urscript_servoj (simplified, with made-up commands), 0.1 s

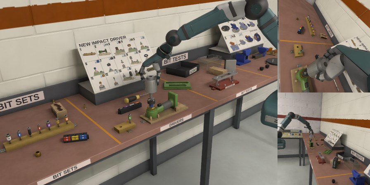R joints -25 32 86 26 -1, 646 292 218, 0 -1 -100, 90 44 -1, 51, tips 14 14 124, 21 80 125, 4 80 125. Torso joints 755. Base. Camera -165 1241 690, 63 -67 -40, -74 -67 -4
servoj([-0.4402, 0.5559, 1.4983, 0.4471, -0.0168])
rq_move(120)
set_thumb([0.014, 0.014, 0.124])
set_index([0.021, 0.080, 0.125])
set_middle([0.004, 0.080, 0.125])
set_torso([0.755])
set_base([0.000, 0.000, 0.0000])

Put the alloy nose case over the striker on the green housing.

servoj([-0.4408, 0.5679, 1.5079, 0.4278, -0.0168])
rq_move(159)
set_thumb([0.015, 0.033, 0.121])
set_index([0.020, 0.066, 0.123])
set_middle([0.004, 0.073, 0.124])
set_base([0.000, 0.000, 0.0002])
